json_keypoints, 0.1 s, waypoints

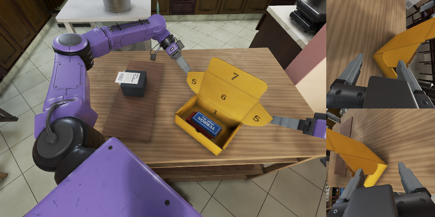R 562 -115 993, 16 74 -65, 64 -58 -50, 77. L 578 301 993, 8 -76 -65, -70 -50 50, 77. Base. Head 40 56. Camera 105 45 1452, 43 36 -83, 64 -77 0
{"right": {"points": [542.6, -204.0, 1071.1, 531.0, -86.5, 1017.9, 593.4, -142.9, 968.8]}, "left": {"points": [568.8, 391.6, 1070.9, 543.9, 276.2, 1017.8, 612.1, 324.9, 968.8]}, "base": [0.0, 0.0, 0.000], "head": [0.693, 0.981]}

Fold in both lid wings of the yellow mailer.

{"right": {"points": [507.6, -181.7, 1062.9, 488.3, -61.5, 1018.3, 564.2, -105.9, 974.2]}, "left": {"points": [538.8, 374.1, 1063.0, 506.1, 257.0, 1018.3, 586.1, 292.3, 974.4]}, "base": [0.1, 0.0, -0.001], "head": [0.689, 0.981]}
